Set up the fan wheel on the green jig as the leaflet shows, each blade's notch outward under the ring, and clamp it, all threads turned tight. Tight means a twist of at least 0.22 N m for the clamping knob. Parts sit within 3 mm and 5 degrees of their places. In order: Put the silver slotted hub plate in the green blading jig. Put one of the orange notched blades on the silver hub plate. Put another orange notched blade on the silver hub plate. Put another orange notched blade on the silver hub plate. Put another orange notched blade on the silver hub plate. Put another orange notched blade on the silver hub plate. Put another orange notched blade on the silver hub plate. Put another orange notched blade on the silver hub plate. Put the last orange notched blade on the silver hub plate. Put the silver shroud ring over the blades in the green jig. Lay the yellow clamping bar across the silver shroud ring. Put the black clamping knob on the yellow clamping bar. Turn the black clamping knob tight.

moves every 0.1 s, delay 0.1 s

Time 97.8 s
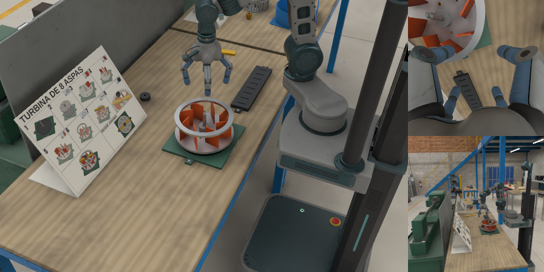C543 R497726573500600500495500600112t500435658i566500658m500565658r435500658e565637574

R504502565501491500500
R505502565501491500500
R505502565501491500500
R505502565501490500500
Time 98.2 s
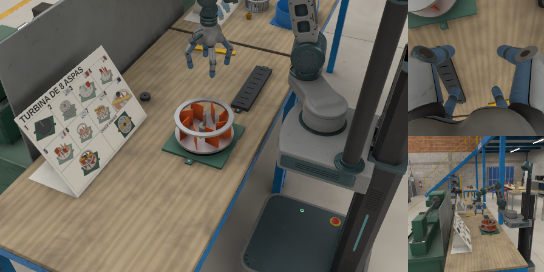C543 R499727600500600499481501598112t500435658i566500658m500565658r435500658e564638581

R505502565501490500500
R504502565501491501500
R504503565501491501500
R504503565501491500500e489519533
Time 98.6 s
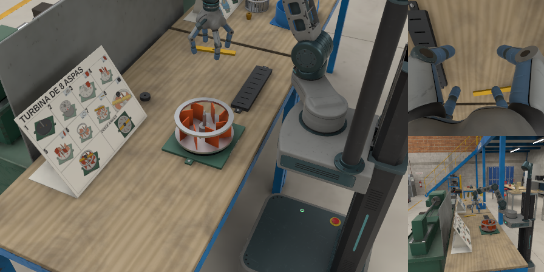C543 R501728628500600499467501594112t500435658i566500658m500565658r435500658e560643592

R504505564501492500500e488523535
R505508564501493500500e487526535
R504515562501493500500
R502523559501494500500
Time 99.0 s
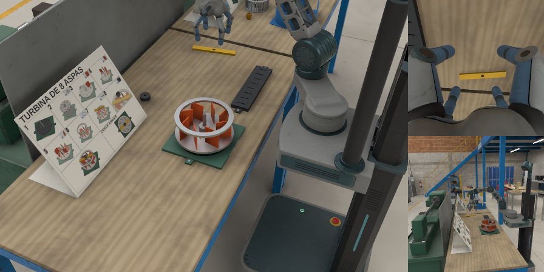C543 R504730656500600499456501590112t500435658i566500658m500565658r435500658e555652607

R501536546
R500547531502499501500
R499543515
R498533505
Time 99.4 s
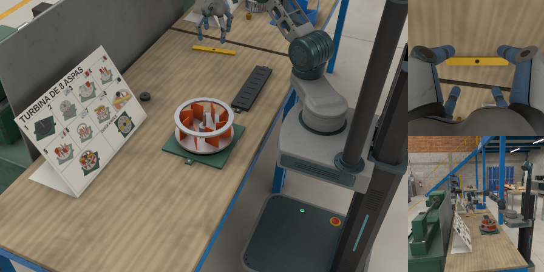C543 R505744676500600499451501587112t500435658i566500658m500565658r435500658e549667621

R497518499
R498507498
hold
hold
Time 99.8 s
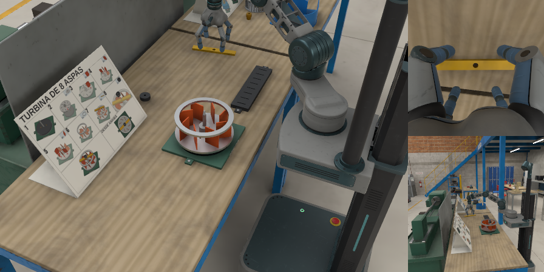C543 R505753677500600500451500587112t500435658i566500658m500565658r435500658e548670622

R500511499t500510500i490500500m500491500r510500500
R500521498t500511500i489500500m500489500r511500500
R500522498t500511500i489500500r511500500
R500516499t500512500i489500500m500489500r512500500
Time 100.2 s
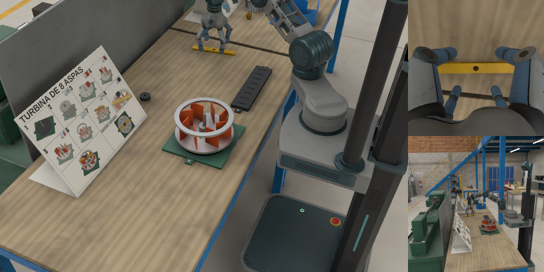C543 R505757677500600500451500587099t500442658i559500658m500560658r441500658e547671622

R500508500t500512500i488500500m500488500r512500500
Rt500512500i488500500m500488500r512500500
Rt500512499i487500499m500487499r513500499
Rt500504499i494500499m500494499r506500499
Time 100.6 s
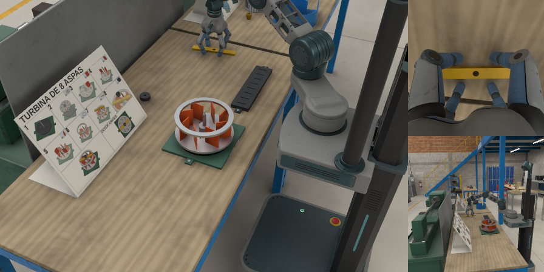C543 R505761677500600500451500587073t500455658i547500658m500547658r454500658e547673623

Rt500511497i483500495m500483495r517500495
Rt500520493i470500488m500470488r530500488
Rt500528488i458500479m500458479r541500479
Rt500523489i466500481m500466481r534500481
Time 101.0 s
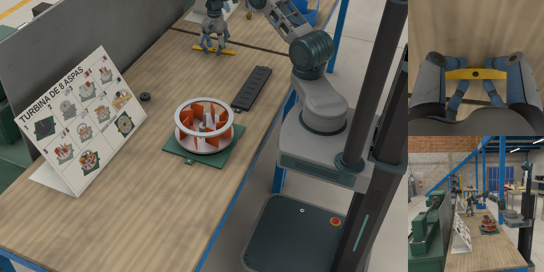C543 R505762677500600500451500587041t500469655i529500654m500529654r471500654e547673623

Rt500518492i471500484m500472485r528500485
Rt500519492i470500483m500471484r529500484
R500501499t500519491m500471483r529500483
R500492499i469500482
